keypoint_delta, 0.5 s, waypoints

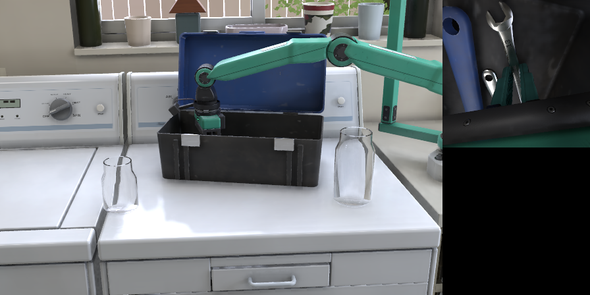R -45 532 1428, -1 100 0, -23 0 97, 12. Camera 551, -1 33 94, 100 2 0

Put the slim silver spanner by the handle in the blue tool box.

R500500500502500490498500510
